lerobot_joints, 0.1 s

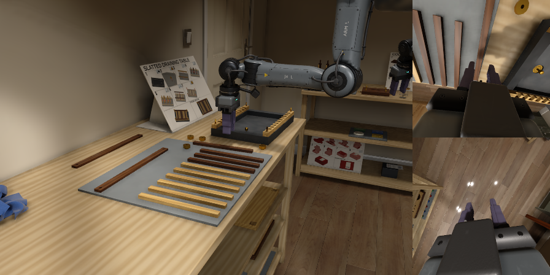R joints -14 8 10 114 -5 -83 3, 408 -377 143, 29 -20 -94, -10 -98 18, 40. L joints -7 -2 35 102 25 -95 -12, 299 481 83, 1 0 -100, 74 -67 1, 31. Torso joints 668. Base. Camera -825 956 469, 89 -31 -32, -33 -94 0
{"right_j1.pos": -14.0, "right_j2.pos": 8.0, "right_j3.pos": 10.1, "right_j4.pos": 114.1, "right_j5.pos": -4.5, "right_j6.pos": -83.1, "right_j7.pos": 2.7, "right_grip.pos": 43, "left_j1.pos": -6.6, "left_j2.pos": -2.4, "left_j3.pos": 35.1, "left_j4.pos": 101.7, "left_j5.pos": 24.9, "left_j6.pos": -95.3, "left_j7.pos": -11.8, "left_grip.pos": 33, "t1.pos": 668.4, "forward.pos": 0.0, "left.pos": 0.0, "turn_left.pos": 0.0}

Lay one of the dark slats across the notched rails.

{"right_j1.pos": -14.0, "right_j2.pos": 8.1, "right_j3.pos": 10.1, "right_j4.pos": 114.1, "right_j5.pos": -4.5, "right_j6.pos": -83.1, "right_j7.pos": 2.8, "right_grip.pos": 43, "left_j1.pos": -5.5, "left_j2.pos": -2.9, "left_j3.pos": 36.4, "left_j4.pos": 98.0, "left_j5.pos": 24.3, "left_j6.pos": -92.3, "left_j7.pos": -12.8, "left_grip.pos": 33, "t1.pos": 668.5, "forward.pos": 0.0, "left.pos": 0.0, "turn_left.pos": 0.0}
